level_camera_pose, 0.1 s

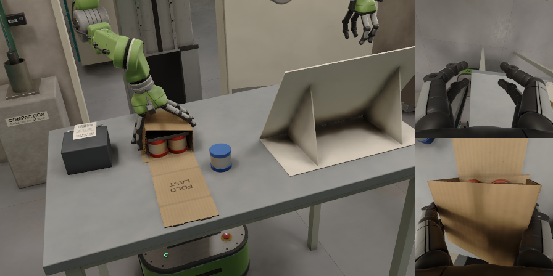R -168 589 1018, 23 97 6, -94 23 -24, 126, tips 18 -85 141, 18 76 146, -18 89 140, -18 -86 141. L 499 496 1443, 0 100 0, 38 0 -92, 57, tips 19 36 146, 18 -36 146, -18 -37 146, -18 37 146. Base. Camera 635, -4 52 86, 100 8 0
R458647504523597506406523476126t500500500i500500500m500500500r500500500 L625624611500600500538500408057t500500500i500500500m500500500r500500500 B500500500

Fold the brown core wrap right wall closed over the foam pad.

R458649504524597506406524476126t500515507i500494503m500493504r500517508 Lm500499500r500501500
